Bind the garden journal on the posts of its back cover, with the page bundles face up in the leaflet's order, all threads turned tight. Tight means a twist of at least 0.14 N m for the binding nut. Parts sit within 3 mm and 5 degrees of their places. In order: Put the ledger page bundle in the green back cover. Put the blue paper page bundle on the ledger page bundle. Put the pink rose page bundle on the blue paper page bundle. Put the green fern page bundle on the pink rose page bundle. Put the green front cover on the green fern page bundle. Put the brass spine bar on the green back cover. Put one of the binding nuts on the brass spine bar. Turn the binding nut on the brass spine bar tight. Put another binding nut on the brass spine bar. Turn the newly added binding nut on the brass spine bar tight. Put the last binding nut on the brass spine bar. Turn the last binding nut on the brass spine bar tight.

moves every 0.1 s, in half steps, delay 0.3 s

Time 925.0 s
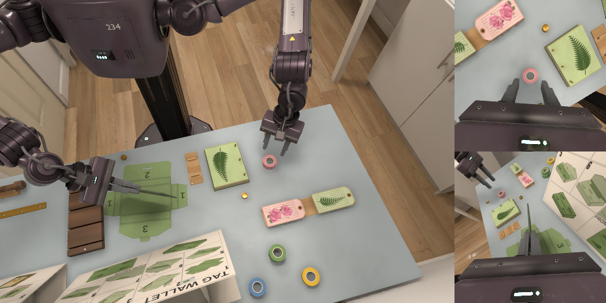C561 R439670319574568501477527407002e326606362 L530689356488597481408496540046e539598441

R595526563544562459500
R594544562543556458500
R587558560540550457500
R577566555535542458500
R562566547528532465500
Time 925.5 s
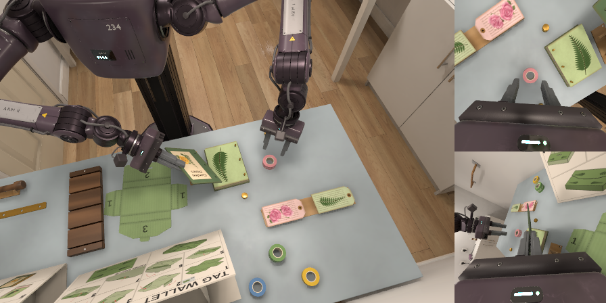C561 R469675338585543471448575459002e334634358 L530689356488597481408496540046e539599441

R538556531516520478500
R517544517508510491500e532534515
R505526509
R500508503
hold
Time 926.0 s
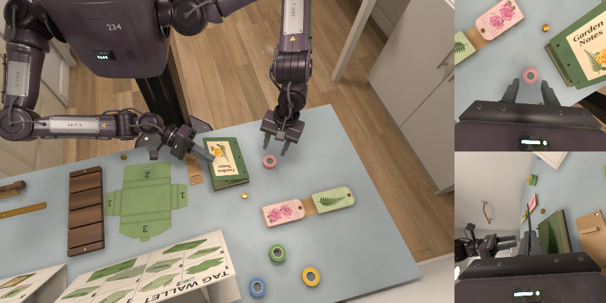C561 R483689348585530457463592490002e347657363 L530689356488597481408496540046e539599441

hold
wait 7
R497504505
R495508507500498497500
R497510505
R497510503
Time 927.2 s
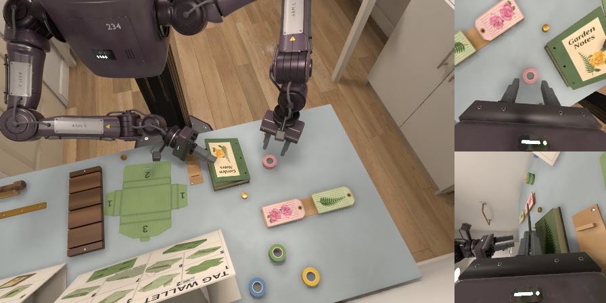C561 R484692348585530456463592490002e349658364 L530689356488597481408496540046e539598440

R497506503
hold
hold
hold
R500498503500500500540
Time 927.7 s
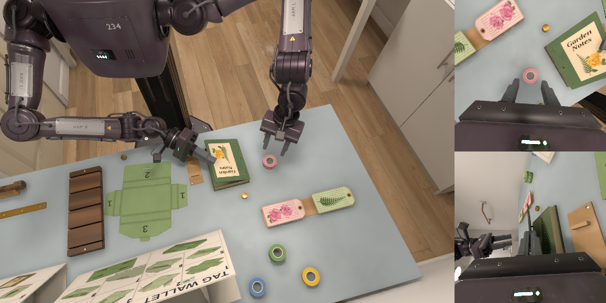C561 R484694349586529457464593490002e349660365 L530689356488597481408496540046e539598440

R500498503500500500540
R498498501500500500540
R498498501500500500540
R498498501500500500540
R497498503500500500530
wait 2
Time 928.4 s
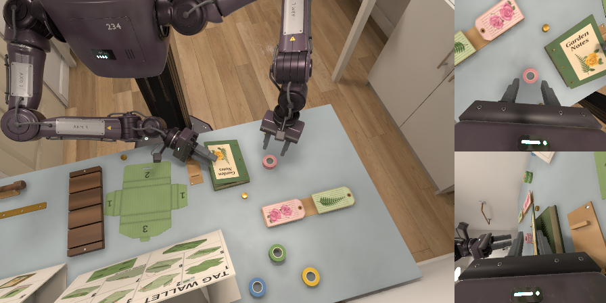C561 R484694349586529457464593491035e349660365 L530689356488597481408496540046e539598440

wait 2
R479500497
R461498492
R460490490
R468478494
R475456495
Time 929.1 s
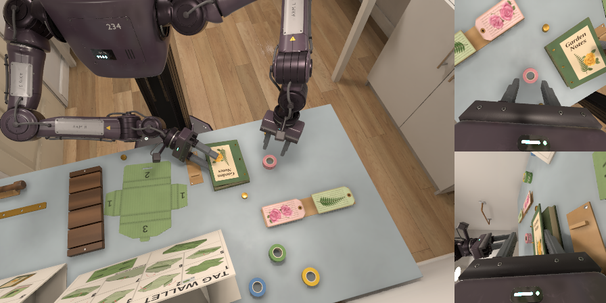C561 R482694349586529457464593491058e347659365 L530689356488597481408496540046e539598440

R479436497e477466489
R485436498
R489450499
R494472502
R498490501
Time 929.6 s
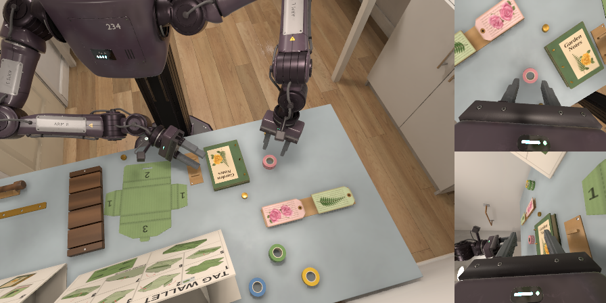C561 R473683346586529457464593491058e337652363 L530689356488597481408496540046e539598440

R498498501
hold
R496500501499498498477
R477502498499492498500
R455504494499484498500
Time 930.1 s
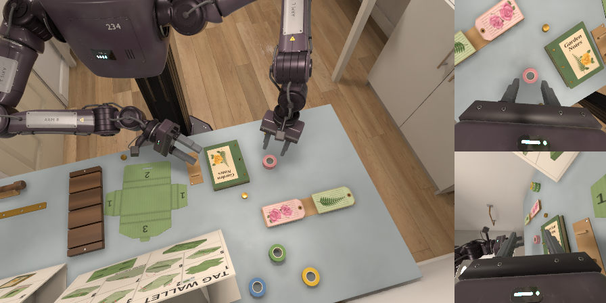C561 R473679346585529457464593491058e336651363 L530689356488597481408496540046e539598440

R424508489499476496500
R399512485499472496500
R386512482500472497500e405456543
R384510479503474497500e415450545
R382512481512480508500
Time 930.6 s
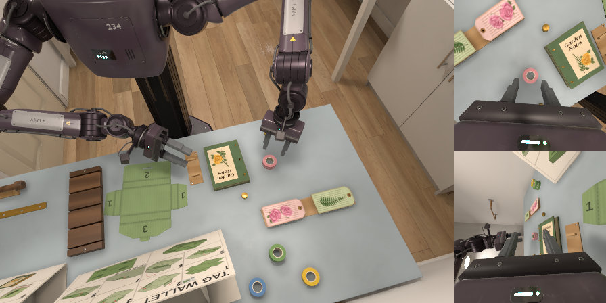C561 R460680344591527469467593485038e318645369 L530689356488597481408496540046e539598440

R380514478523488520500
R378512476532494528500
R377508475535500534500
R377504475534508539500
R374502475534516542500e479448524
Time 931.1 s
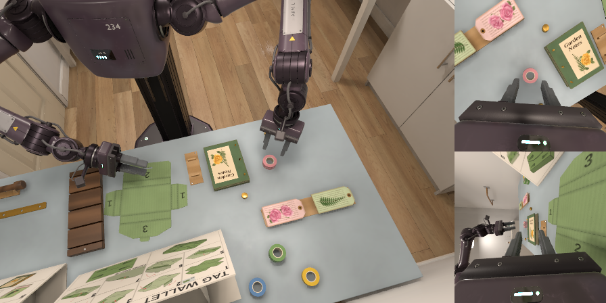C561 R431684338593534488465593488035e301634379 L530689356488597481408496540046e539598441

R373498473534526542500e484446522
R374496472533532543500
R374498472531536545500
R374504472530542546500
R376512473527546546500
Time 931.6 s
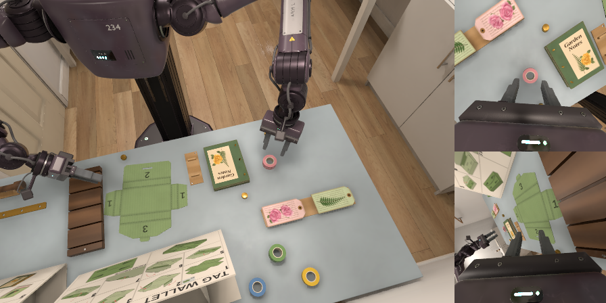C561 R396685331574567495436573523035e293620389 L530689356488597481408496540046e539599441

R377518475524550543500
R376526473521554543500e517476480
R376532473521556543500
R380536475519556540500
R387542480516554537500e526492466
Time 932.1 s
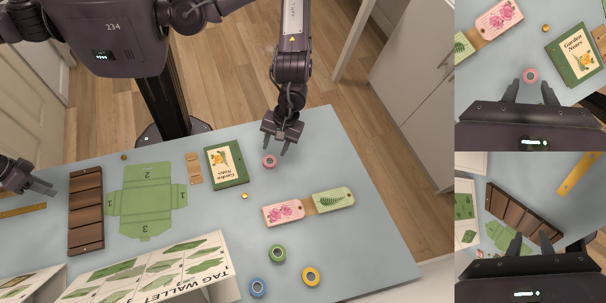C561 R359688322535593493435530570035e294611388 L530689356488597481408496540046e539598440

R409536484511542528500e528486468
R437524489506528519500e523490475
R466512495502516511500
hold
hold
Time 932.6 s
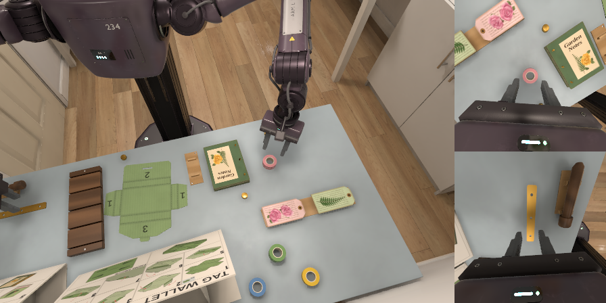C561 R330698316504600499470502595035e300608382 L529689356488598481408496540046e539598441

hold
hold
hold
hold
hold
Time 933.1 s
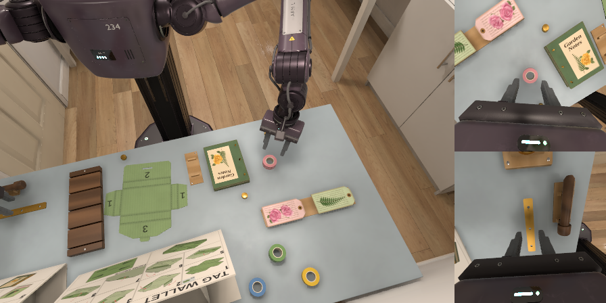C561 R328699316500600500474500597035e300608381 L530689356488597481408496540046e539598441

R501500502
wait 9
R500516503
R501532504500502500500
R503538503
R501536502500502500500
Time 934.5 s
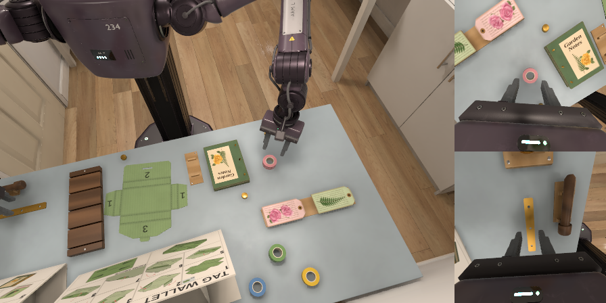C561 R328701316500600500474500597035e300609381 L530689356488597481408496540046e539598441

R501530502
R500520503500500500465
R500508503
hold
hold
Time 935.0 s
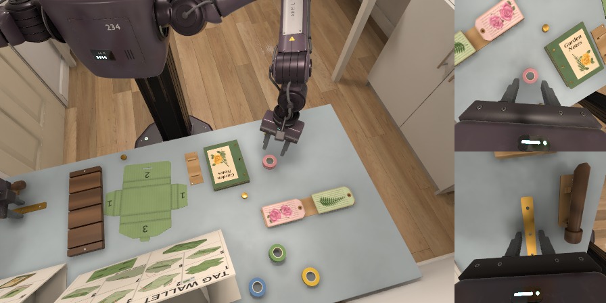C561 R329709316500600500476500597035e301612379 L530689356488597481408496540046e539598441

R498500501
hold
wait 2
R501482502
R510460502499496498500
R537442502492482494500
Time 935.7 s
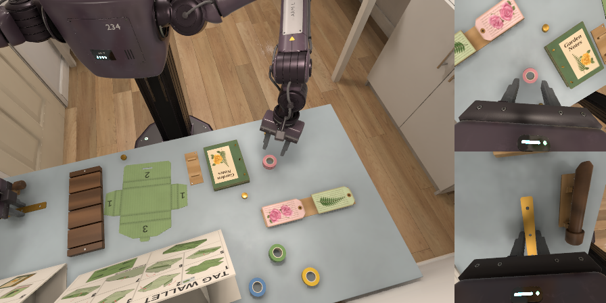C561 R329710316500600500476500597021e301613379 L530689356488597481408496540046e539598441

R565430504485468492500
R587424506478456490500e490472519
R602422507474448488500e493474517
R606422509472446490500e496478514
R600430511472450492500e499482508
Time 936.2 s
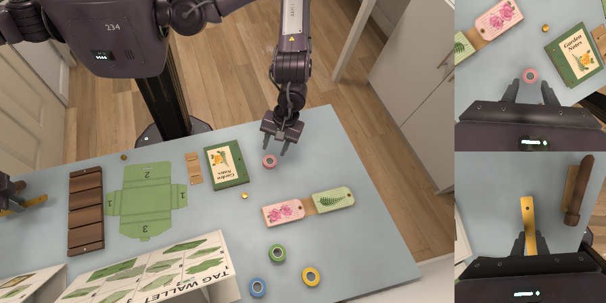C561 R339696316505600492459509591021e299609382 L529689356488597481408496540046e539598441

R583454510480466496500e507484496
R562480510490482498500
R534496505496492498500
R510500502
hold
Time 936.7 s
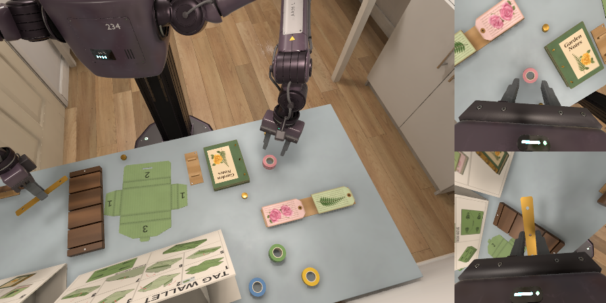C561 R366680319518595475427530562021e298603385 L530689356488597481408496540046e539598441

hold
R497498503
hold
R497498503
hold
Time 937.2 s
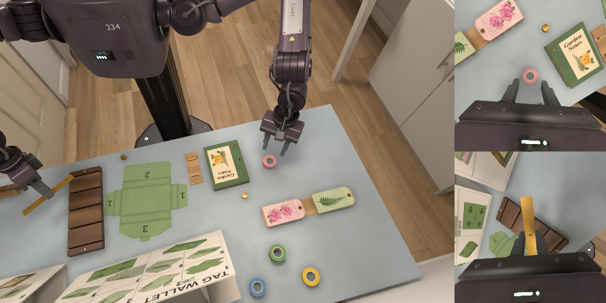C561 R369680319519595474426531560021e300602384 L530689356488597481408496540046e539599441

R497498503
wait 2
B499502503
B498509510
B495520520
R505496503498500501500 L505502503500500500500 B492530530
B489538540
B487546548
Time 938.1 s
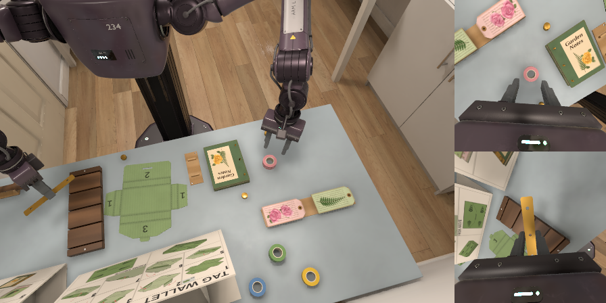C561 R373680318520595475425531559021e306602382 L533688359489598481408497538046e544598446

B485551553
L500498503 B484554556
B483555559
B483555559
B483554557
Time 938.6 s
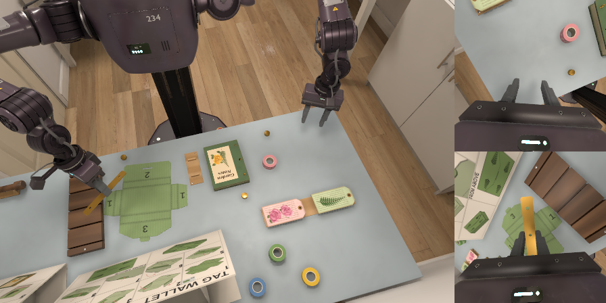C561 R421679321523595478416531544021e345602371 L571689389492598480402496521046e567598479

B484551553
B487545547
B489537540
B492529531
B495520521
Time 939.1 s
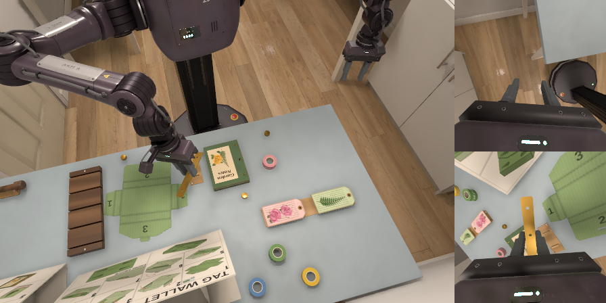C561 R477679337527595484408531525021e391602369 L610689436496598478400496500046e585598520

B498510510
hold
hold
hold
hold
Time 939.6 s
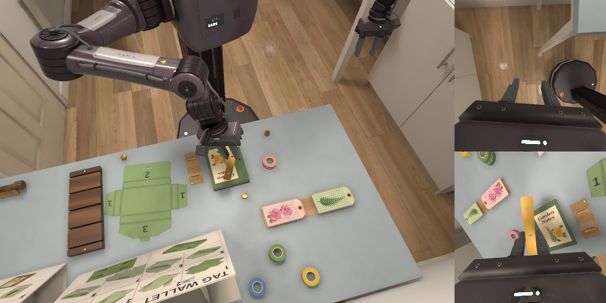C561 R498679346529595486406531517021e405603370 L621689456498598478400496491046e589599535

hold
hold
hold
hold
R499518508499488508500
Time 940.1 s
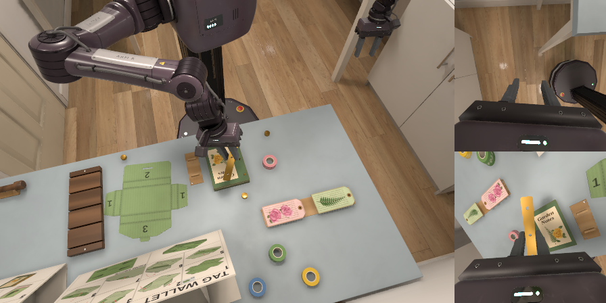C561 R498679346529595486406531517021e406602370 L621689456498598478400496491046e589599534

R507538520501476520500
R516558531505464527500
R521572540506456532500
R520564541507458529500
R516548534507466523500
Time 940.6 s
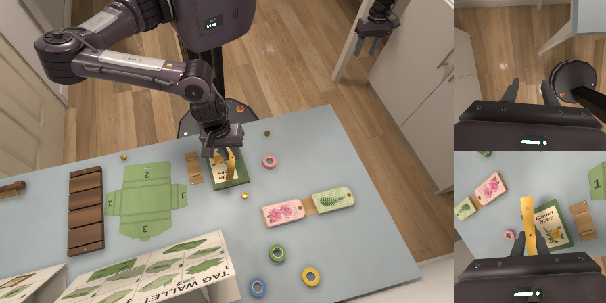C561 R499685348521597490402521505021e416602366 L621689456498598478400496491046e589599534

R507534520505478514500
R499524508502492506500
R496512501501498502500
Re506498500
hold
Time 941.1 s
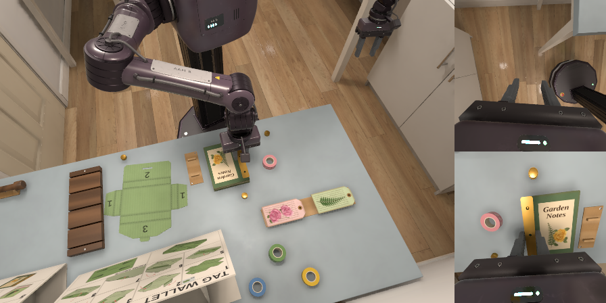C561 R504700356501600499403500476021e434604364 L621689456498598478400496491046e589599534

hold
hold
hold
hold
hold
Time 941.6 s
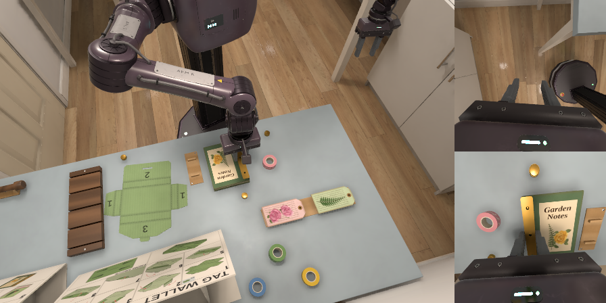C561 R504701357500600500403500475021e435604364 L621689456498598478400496491046e589599534

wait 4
R497506503
R497512503
R497508503
hold
hold
R497504500
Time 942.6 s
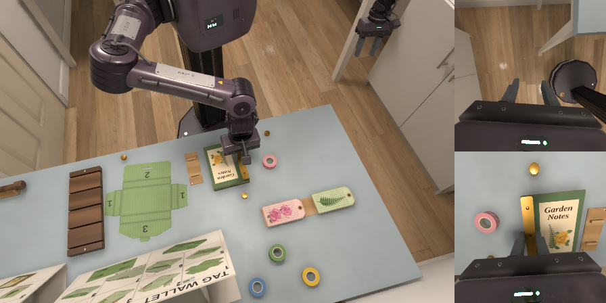C561 R503703357500600500403500475021e435605363 L621689456498598478400496491046e589599534

R497510500
R498508501
hold
hold
R498498501500500500513
hold
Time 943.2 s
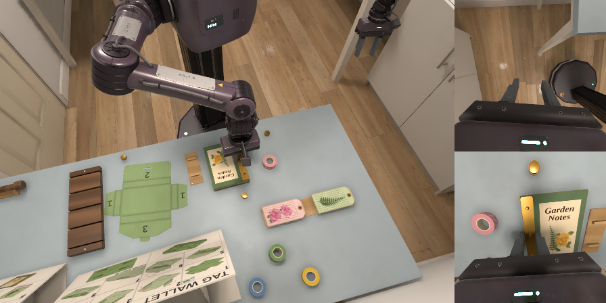C561 R503705357500600500403500475021e436606363 L621689456498598478400496491046e589599534

hold
hold
hold
R496500501
hold
hold
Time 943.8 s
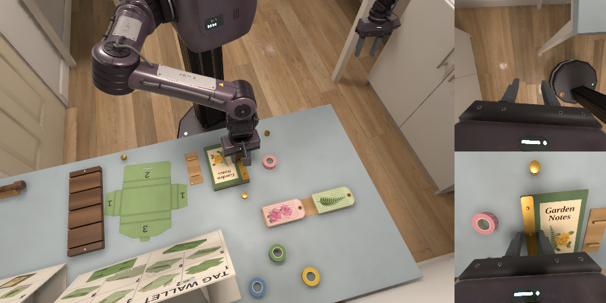C561 R504704357500600500403500475034e436606363 L621689456498598478400496491046e589599534

hold
R498478501500498497500
R502460506500492497500
R514458522500470500500
R529464539498444501500e536466511
R542472551500420500500
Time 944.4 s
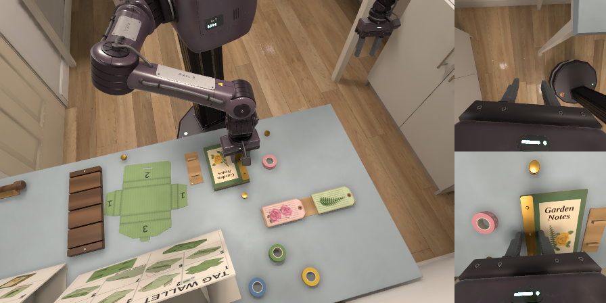C561 R504703357500600500403500474034e435605363 L621689456498598478400496491046e589599534

R547482557500402500500
R546490558500394500500
R544496557500394500500
R544508557500396500500e565480523
R544522557500402500500
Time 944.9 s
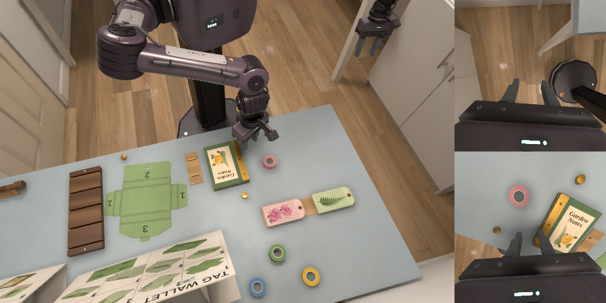C561 R513694368500600500435500424034e443597366 L621689456498598478400496491046e589599534

R538530549500424500500
R527530537502448499500
R513518518502472499500
hold
hold
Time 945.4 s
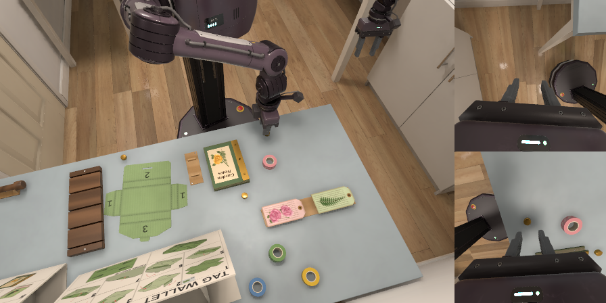C561 R526699384499600500527500404034e462594373 L621689456498598478400496491046e589598534

hold
hold
hold
hold
hold
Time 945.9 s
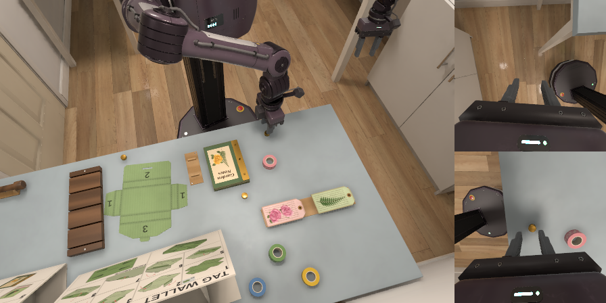C561 R527701385500600500534500406034e463594373 L621689456498598478400496491046e589598534

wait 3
R500514497499500498500
R502528493
R500534494
R497534497
R498526501
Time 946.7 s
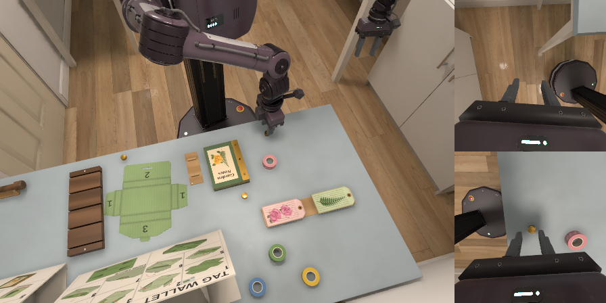C561 R528704384500600500534500406034e464596372 L621689456498598478400496491046e589598534

R498518501500500500466
R497510500
hold
hold
hold
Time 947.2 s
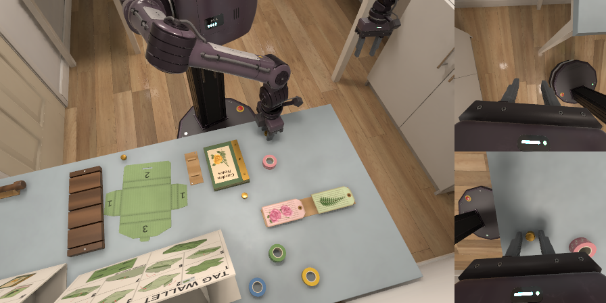C561 R528710384500600500534500406034e466600372 L621689456498598478400496491046e589598534

hold
hold
hold
R497478503
R497450505500500497500
R487418506499500496500
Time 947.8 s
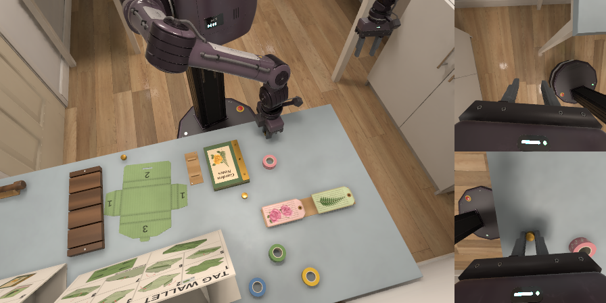C561 R528710384500600500534500406018e466600372 L621689456498598478400496491046e589599534

R467402508500498494500
R431416497500482494500e412442500
R404444478500462497500
R406480450499436498500
R422510422497412503500
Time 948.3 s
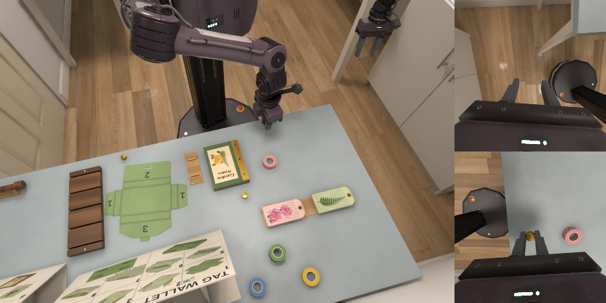C561 R523692385504600500537498407018e451587372 L621689456498598478400496491046e589598534

R447534406497402505500
R471548400497402505500
R490548421495416504500e526520490
R500538452497434503500e530524489
R503530479497462503500
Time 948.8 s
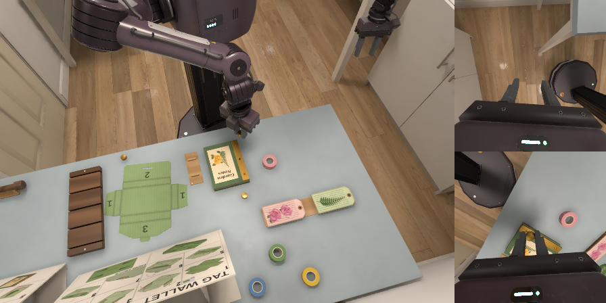C561 R503692366503600501590498456018e437585371 L621689456498598478400496491046e589599534

R500524497498486501500
R500514503
hold
hold
hold
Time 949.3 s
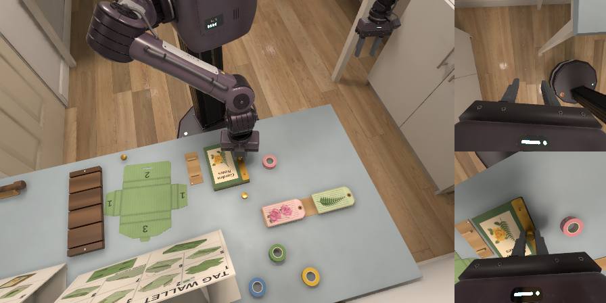C561 R503702357500600500600500496018e442589369 L621689456498598478400496491046e589598534

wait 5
R497498500
hold
R497500500
R497502500
R497504500
R498506501
hold
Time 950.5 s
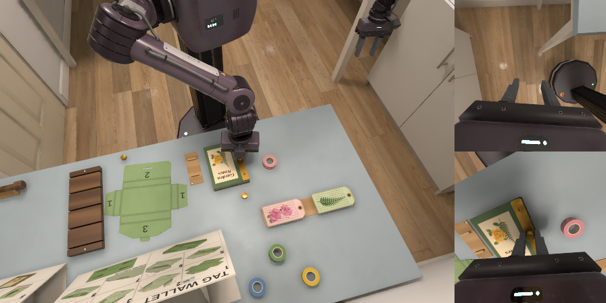C561 R503702356500600500600500496018e442589369 L621689456498598478400496491046e589599534

hold
hold
R496500501
R497502500500508500500
R497504500500546500500
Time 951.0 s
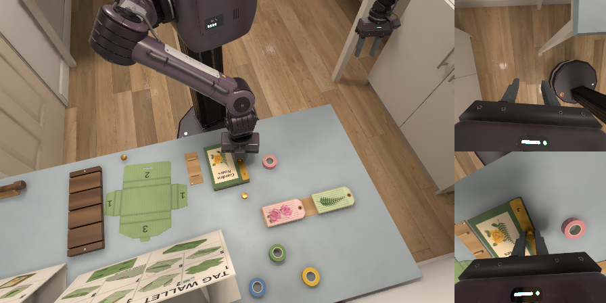C561 R504703356500600500600500496018e443590369 L621689456498598478400496491046e589599534

R498504501500588500500e480542480
R497504500500606500500
R497504500502608499500
R497504500499608498500
R497504500499610498500
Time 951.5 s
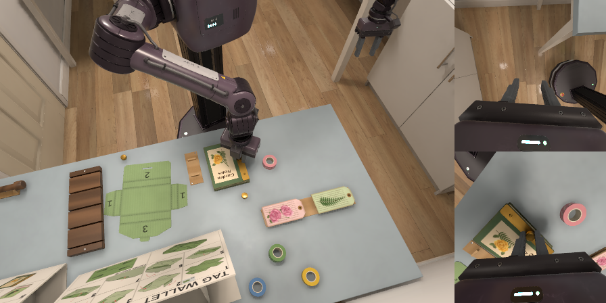C561 R504703356500600500583500444018e439596366 L621689456498598478400496491046e589599534

R497504500500610500500
R497504500502610499500
R497504500500610500500e496516495
R497504500500608500500
R497504500500608500500
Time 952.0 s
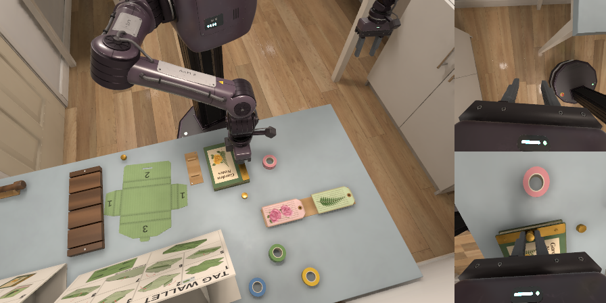C561 R503704356500600500493500400018e436604364 L621689456498598478400496491046e589599534

R497504500500610500500e496520495
R497504500500610500500
R497504500500608500500e500514497
R497504500500610500500e506498500
R497504500500610500500e506498500
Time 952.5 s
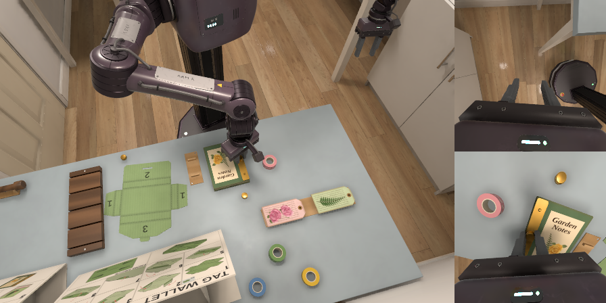C561 R504704356500600500411500455018e434609363 L621689456498598478400496491046e589599534

R497504500500608500500e502508499
R496504498500608500500e503502500
R496504498500610500500
R497504500500610500500e506498500
R496504501500610500500
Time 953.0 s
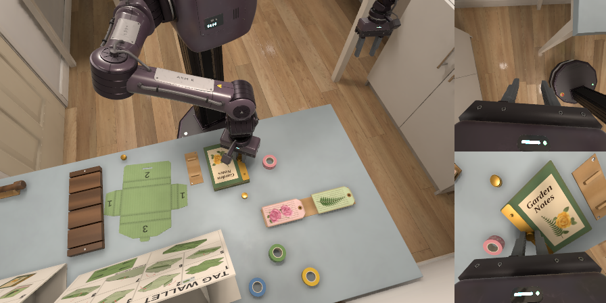C561 R504704356500600500411500545018e434609363 L621689456498598478400496491046e589599534

R496502501500610500500e506498500
R496502501500610500500e506498500
R496502501500608500500e502506499
R496502501500608500500e503498500
R496500501500608500500
